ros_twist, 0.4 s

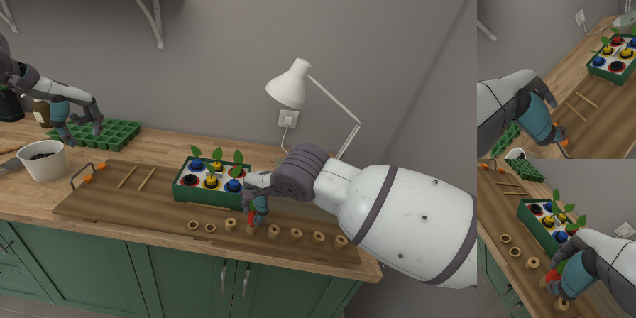R 608 -215 1021, -1 0 -100, 91 42 -1, 23, tips 22 35 153, 34 78 154, 9 80 155. L 675 278 1151, 0 0 -100, -94 35 0, 28, tips 22 -25 153, 22 -91 155, 9 -54 93. Base. Camera 171 -193 1488, 82 6 -56, 13 -99 8

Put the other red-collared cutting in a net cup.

right_twist: {linear: {x: 0.067, y: 0.127, z: 0.156}, angular: {x: -0.01, y: -0.02, z: 0.15}}
right_gripper: {position: 0.009}
right_thumb: {thumb_x: -0.002, thumb_y: 0.001, thumb_z: -0.002}
right_index: {index_x: -0.002, index_y: -0.003, index_z: 0.002}
right_middle: {middle_x: 0.000, middle_y: 0.000, middle_z: 0.000}
left_twist: {linear: {x: 0.000, y: 0.000, z: 0.000}, angular: {x: 0.00, y: 0.00, z: 0.00}}
left_gripper: {position: 0.028}
left_thumb: {thumb_x: 0.000, thumb_y: 0.000, thumb_z: 0.000}
left_index: {index_x: 0.000, index_y: 0.000, index_z: 0.000}
left_middle: {middle_x: 0.000, middle_y: 0.000, middle_z: 0.000}
cmd_vel: {linear: {x: 0.000, y: 0.000}, angular: {z: 0.000}}
